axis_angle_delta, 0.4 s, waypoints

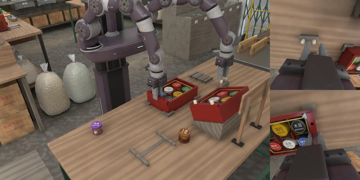R 406 5 82, 0 0 -100, 15 -99 0, 20. L 470 425 88, 1 -1 -100, 1 -100 1, 32. Base. Camera 1206 -576 731, -74 42 -52, 52 85 -7

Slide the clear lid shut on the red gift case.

right position: -0.1 1.1 0.1; rotation: 0.97 0.20 -0.13 0.5; gripper: 0.0
left position: 0.0 0.0 0.0
base: 0.0 0.0 0.0
